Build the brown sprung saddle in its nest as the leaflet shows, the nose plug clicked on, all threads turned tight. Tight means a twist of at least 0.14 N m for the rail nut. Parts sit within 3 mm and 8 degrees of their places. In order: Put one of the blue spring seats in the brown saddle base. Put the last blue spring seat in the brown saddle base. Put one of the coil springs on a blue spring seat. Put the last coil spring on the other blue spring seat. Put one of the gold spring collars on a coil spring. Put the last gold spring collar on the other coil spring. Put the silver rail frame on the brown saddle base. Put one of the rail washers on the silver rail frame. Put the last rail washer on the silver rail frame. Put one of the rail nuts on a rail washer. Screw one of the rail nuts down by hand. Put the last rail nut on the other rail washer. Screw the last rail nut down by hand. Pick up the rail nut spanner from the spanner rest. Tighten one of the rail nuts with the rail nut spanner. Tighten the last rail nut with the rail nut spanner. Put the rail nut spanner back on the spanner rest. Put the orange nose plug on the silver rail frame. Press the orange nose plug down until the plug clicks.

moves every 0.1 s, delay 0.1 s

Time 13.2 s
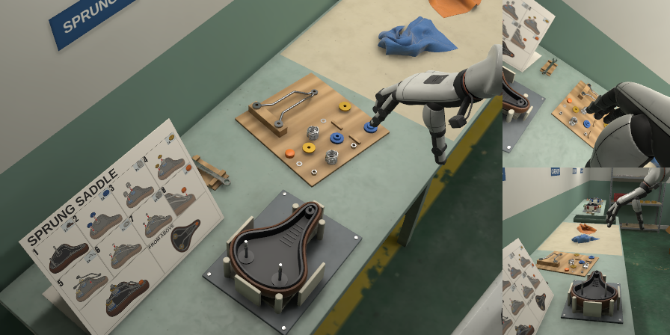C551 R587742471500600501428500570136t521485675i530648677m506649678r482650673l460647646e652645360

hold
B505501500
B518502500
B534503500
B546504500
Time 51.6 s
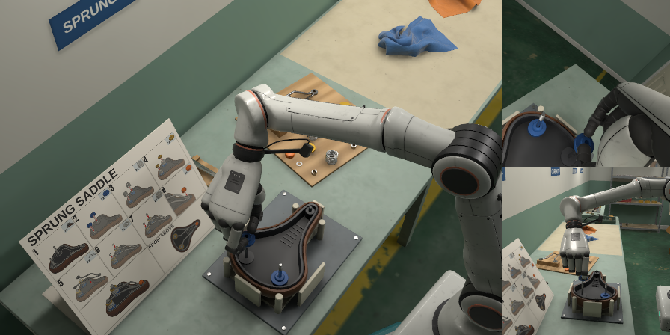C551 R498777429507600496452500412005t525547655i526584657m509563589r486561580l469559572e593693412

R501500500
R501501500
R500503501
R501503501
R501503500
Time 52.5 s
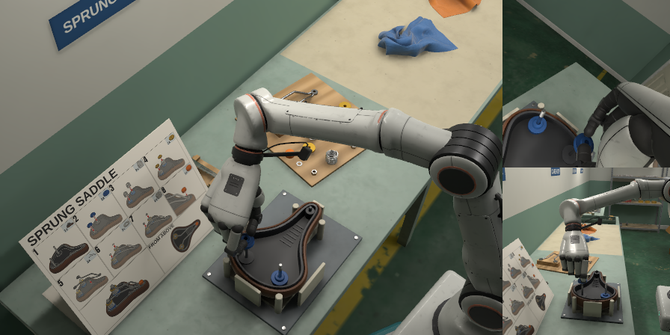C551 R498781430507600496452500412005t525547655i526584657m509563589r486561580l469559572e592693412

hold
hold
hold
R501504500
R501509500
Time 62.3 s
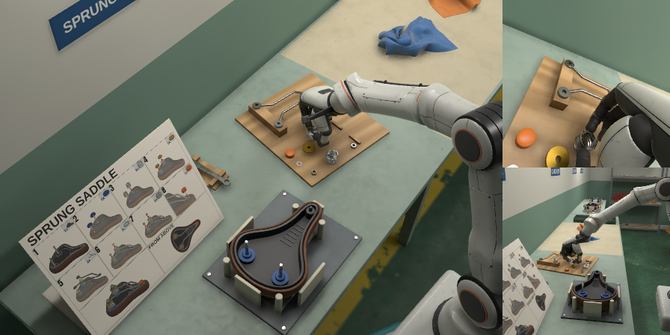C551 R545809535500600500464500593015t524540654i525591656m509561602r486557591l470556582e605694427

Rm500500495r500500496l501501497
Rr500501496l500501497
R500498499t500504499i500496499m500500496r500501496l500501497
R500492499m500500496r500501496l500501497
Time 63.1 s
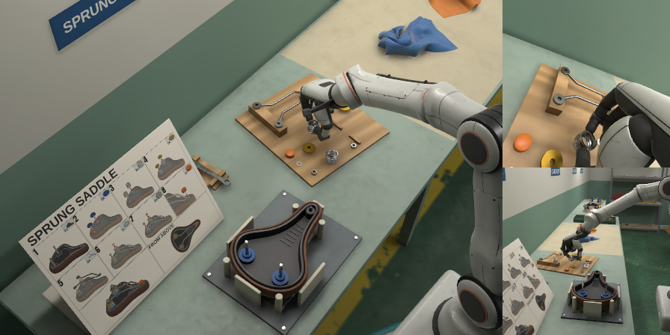C551 R545798534500600501463500593014t524541655i524591656m509562591r486558581l469559573e608691422

R493468466499491500500i501495498m500502498r500502498
R491477457499487500500
R490485453499483500500
R490490451499482500500
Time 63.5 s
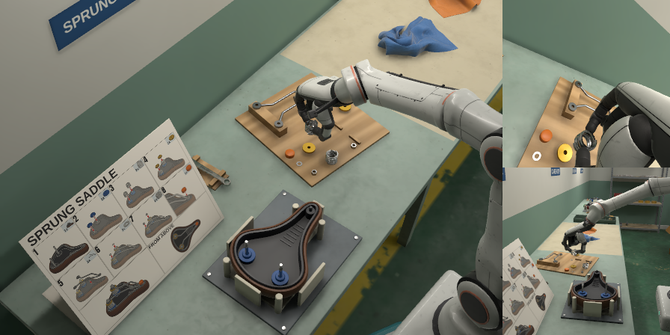C551 R540788517501600501447499584015t524541655i525591656m509564589r486560580l469560572e614687408

R490491452499481501500
R490491453498481501500
R490491453498482500500
R490491452498482500500
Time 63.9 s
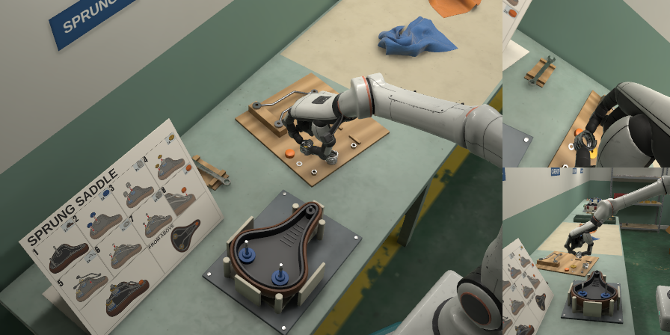C551 R536784499500600502428499569015t524541655i525591656m509564589r486560580l469560572e619685400

R490491452498481500500
R490491453498481501500
R489491452498482501500
R490491453498482500500
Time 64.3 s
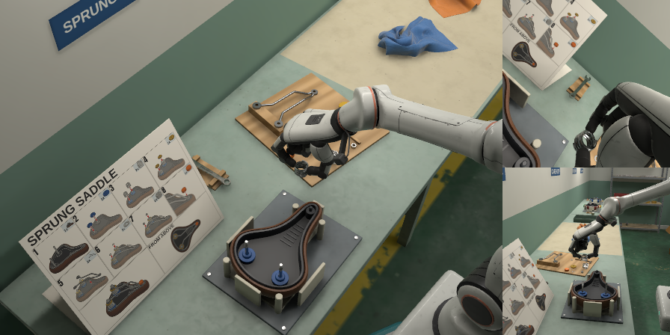C551 R531780475500600502410499544015t524541655i525591656m509564589r486560580l469560572e627685389

R490491453498481500500
R490491453498481500500
R490491453498482500500
R490491453498482500500
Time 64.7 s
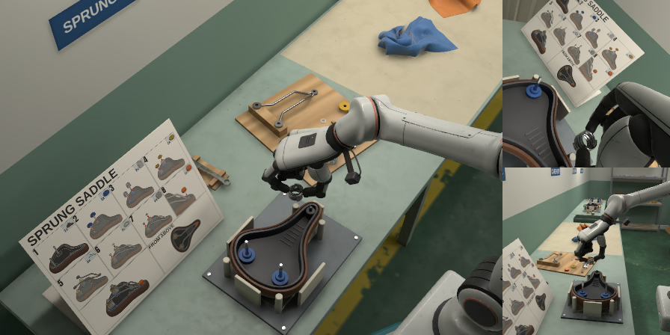C551 R526776455500600502401500517015t524541655i525591656m509564589r486560580l469560572e633686385

R490491452498481500500
R490491452498481500500
R490491453498482500500
R490492452498482500500
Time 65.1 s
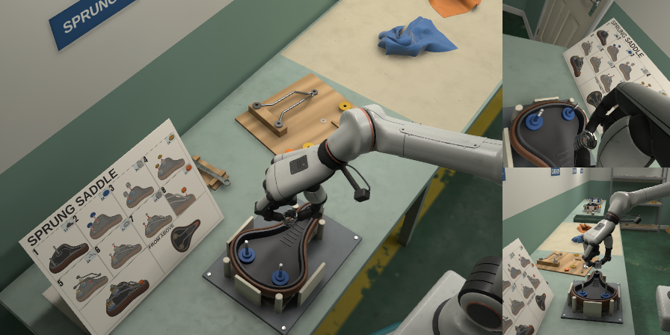C551 R522772437501600502400501493015t524541655i525591656m509564589r486560580l469560572e636686384

R490497454498483500500
R491514461498485501500
R493531470498488501500
R497538484498493500500
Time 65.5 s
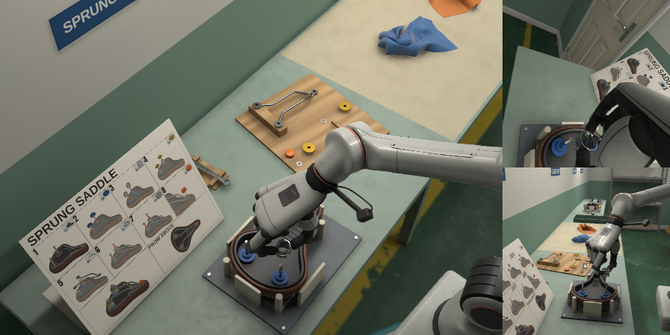C551 R517777417500600502406501467015t524541655i525591656m509564589r486560580l469560572e636686387

R500535495
R501525500
R501516501
R501508501
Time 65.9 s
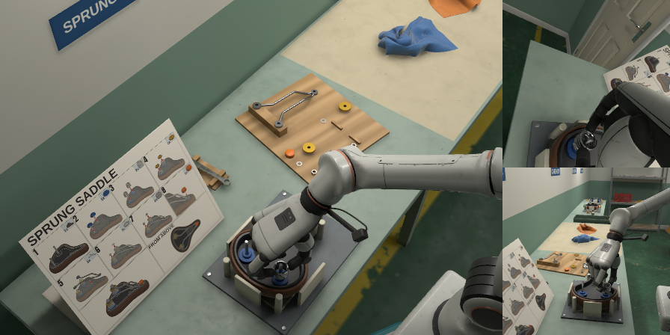C551 R516789415500600500406501465015t524541655i525591656m509564589r486560580l469560572e632686389

hold
hold
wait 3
R500500501
hold
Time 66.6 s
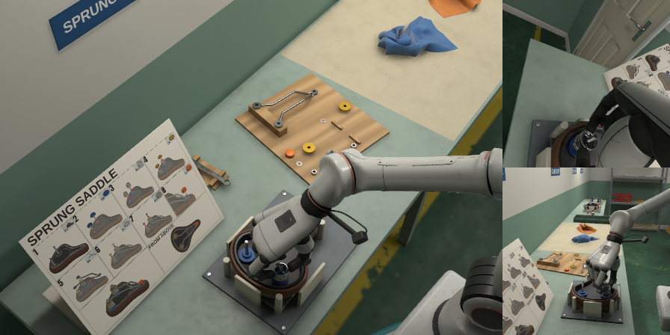C551 R516790416500600500406500465015t524541655i525591656m509564589r486560580l469560572e631685390

hold
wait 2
R501502501
R501503501
R501504501
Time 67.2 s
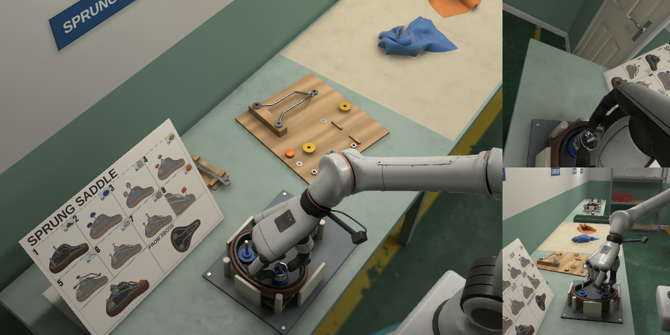C551 R516791416500600500406500466015t524541655i525591656m509564589r486560580l469560572e631685390

R501503500
R501503500
hold
R500500500
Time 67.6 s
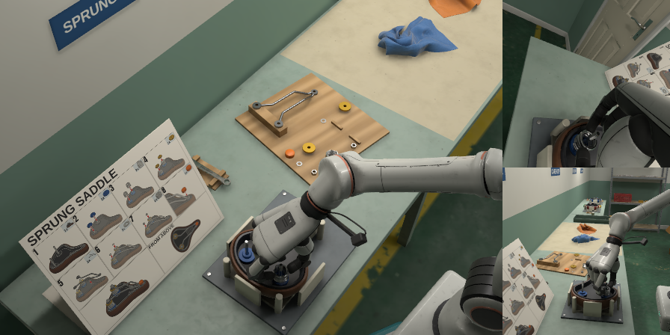C551 R517792416500600500406500465015t524541655i525591656m509564589r486560580l469560572e630685390

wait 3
Rt500502499i500498499
Rt500500499i500499500
Rt500499500i500501500
Rt500499500i500502500
Rt500498500i500503500
Rt500498500
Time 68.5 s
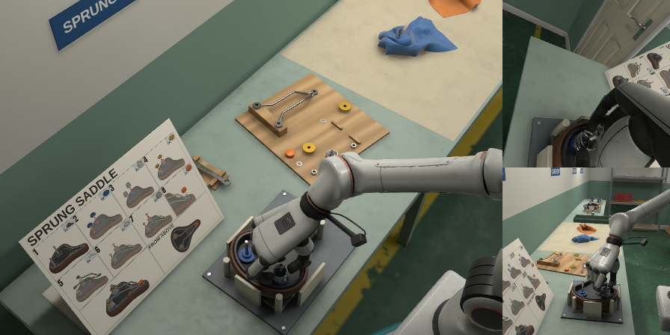C551 R516792416500600500406500465018t524539655i524593656m509564589r486560580l469560572e630685390

Rt500498500
Rt500499500i500501500m500498507r500497504l500500503
Rm500499508r500498509l501497507
Rm500499508r500500507l500498505
Rm499500508r500499504l501498506
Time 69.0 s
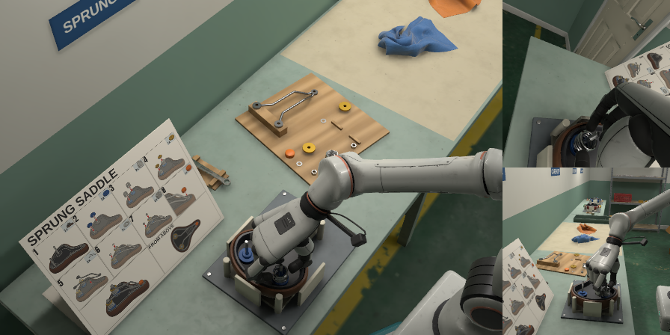C551 R516792416500600500406500465020t524537654i524595657m509563597r486558587l469557578e630685390

Rm499499508r500500503l501498505
hold
R501495501t499498500i499503500m500500503r500500503l500500503
R501487501r500500503l500500502
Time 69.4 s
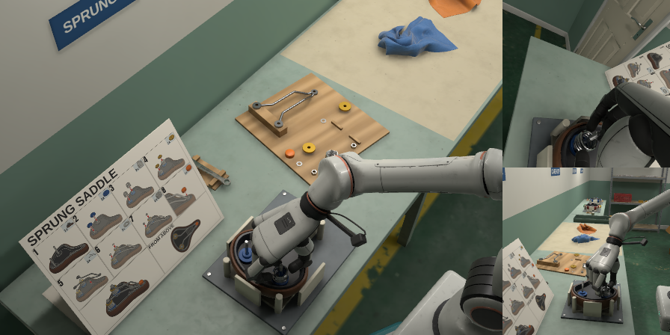C551 R516792416500600500406500465021t524537654i524596657m508562605r486558591l470555583e630685390

R501476501
R502465501r500500502
R504461509500503500500
R509464522500508500500
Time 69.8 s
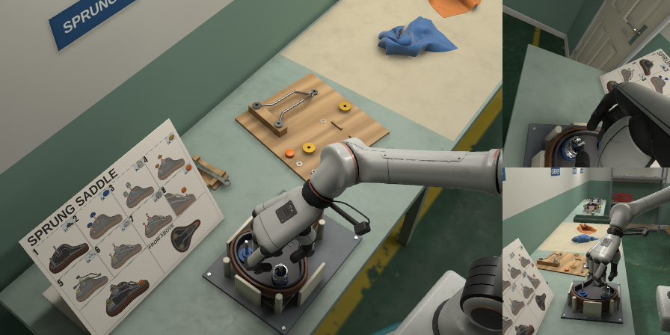C551 R517778417499600501406500467024t523535654i524598657m509562605r486558593l470555585e636686387

R512477530499513499500
R512492531500516499500
R512502530500518499500
R512505528500519500500
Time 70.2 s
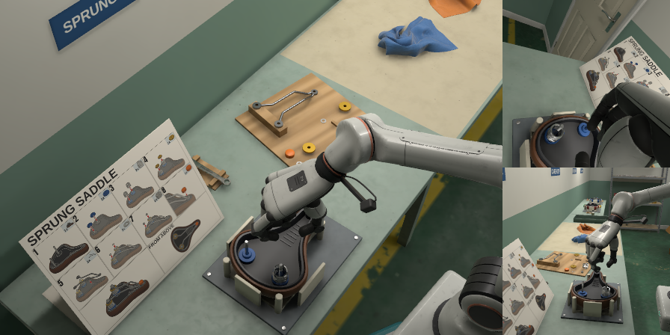C551 R522773430500600499401500489024t523535654i524598657m509562605r486558593l470555585e639687383

R511506528501518500500
R511506528501518499500
R511506528501518499500
R512506528502518499500
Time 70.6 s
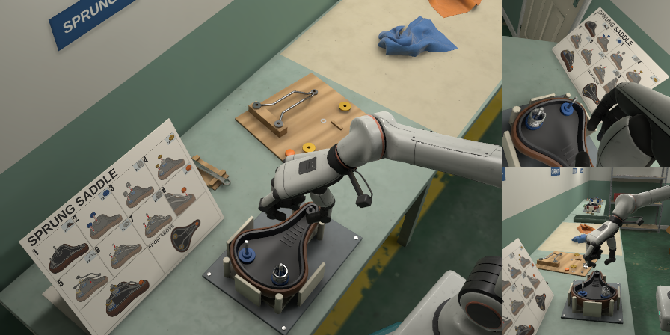C551 R527775442500600499401500517024t523535654i524598657m509562605r486558593l470555585e640688380

R512506528502519500500
R511505528501519500500
R511506528501518499500
R511507528501518499500
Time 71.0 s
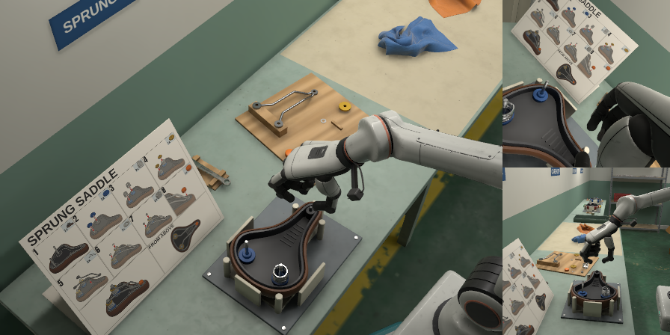C551 R532777454500600499410500544024t523535654i524598657m509562605r486558593l470555585e640688379

R511506528501518499500
R512506528502518499500
R511506528502518500500
R511506528501518500500
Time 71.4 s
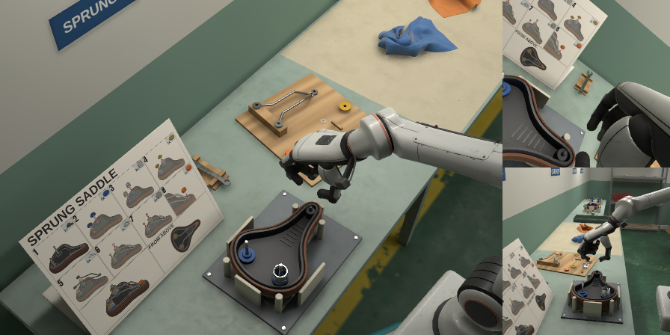C551 R537780466499600499425500566024t523535654i524598657m509562605r486558593l470555585e638687380

R512506528501519499500
R511506528502518499500
R511505528502518499500
R511505529501519499500
